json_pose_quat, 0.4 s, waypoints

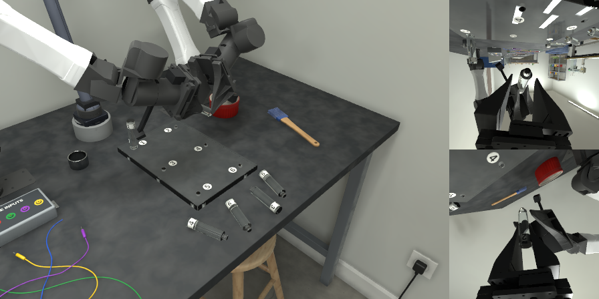R 275 134 142, 5 94 -33, -96 14 25, 19. L 272 168 126, 26 -89 -38, 96 20 18, 44. Camera 865 -375 597, -56 58 -60, 71 71 2
{"right": {"position": [0.275, 0.134, 0.142], "rotation": [0.365, -0.474, 0.662, 0.452], "gripper": 0.019}, "left": {"position": [0.272, 0.168, 0.126], "rotation": [0.475, 0.564, 0.611, -0.288], "gripper": 0.044}}

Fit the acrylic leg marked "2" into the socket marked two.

{"right": {"position": [0.186, 0.153, 0.121], "rotation": [0.246, -0.556, 0.741, 0.286], "gripper": 0.009}, "left": {"position": [0.297, 0.232, 0.131], "rotation": [0.394, 0.543, 0.708, -0.221], "gripper": 0.043}}
